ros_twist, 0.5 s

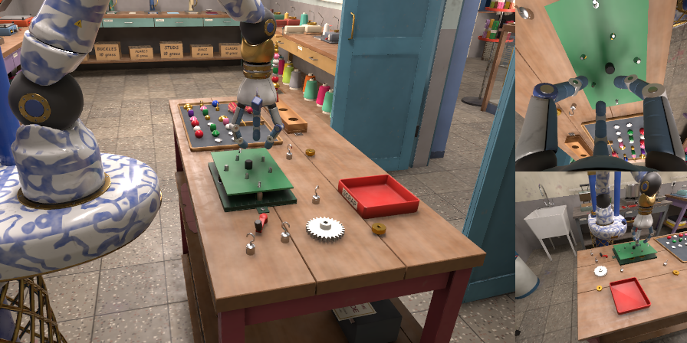R 455 106 955, 1 2 -100, -70 71 1, 45, tips 0 -31 147, 26 15 147, -27 15 146. Base. Camera 219 -740 1300, 25 87 -44, 96 -27 2

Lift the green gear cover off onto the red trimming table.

twist: {linear: {x: -0.032, y: -0.020, z: -0.001}, angular: {x: -0.01, y: 0.00, z: -0.09}}
gripper: {position: 0.045}
thumb: {thumb_x: 0.000, thumb_y: 0.000, thumb_z: 0.000}
index: {index_x: 0.000, index_y: 0.000, index_z: 0.000}
middle: {middle_x: 0.000, middle_y: 0.000, middle_z: 0.000}
cmd_vel: {linear: {x: 0.000, y: 0.000}, angular: {z: 0.000}}
